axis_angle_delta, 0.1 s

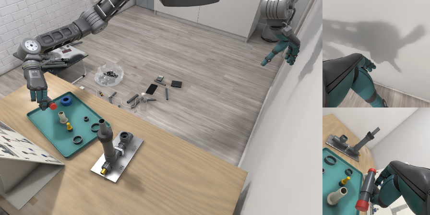R 358 -734 131, 37 -17 -91, 91 27 32, 10, tips 14 29 124, 18 63 126, 6 45 63, -10 43 56. L 556 128 317, -3 -6 -100, -8 -100 6, 96, tips 15 12 123, 21 -106 124, 4 -106 125, -13 -107 122. Base. Camera 1078 -514 766, -66 25 -71, 31 95 5

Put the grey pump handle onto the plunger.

right position: 2.4 2.0 2.2; rotation: 0.86 -0.32 -0.41 9.8; gripper: 0.0; thumb: 0.4 2.6 -1.0; index: 0.2 -2.8 -1.2; middle: 0.0 0.0 0.0; ring: 0.0 -0.1 0.1
left position: 0.0 0.0 0.0
base: 0.0 0.0 0.0
